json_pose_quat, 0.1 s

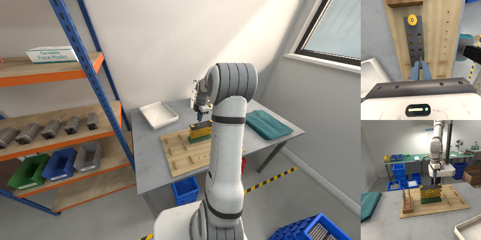R 581 -126 1054, 0 0 -100, -99 -14 1, 7. Base. Camera 7 132 1559, 75 -17 -64, -22 -98 0
{"arm": {"position": [0.581, -0.126, 1.054], "rotation": [0.003, 0.756, -0.655, 0.000], "gripper": 0.007}, "base": [0.000, 0.000, 0.000]}

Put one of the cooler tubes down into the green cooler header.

{"arm": {"position": [0.580, -0.126, 1.021], "rotation": [0.004, 0.756, -0.655, -0.001], "gripper": 0.000}}
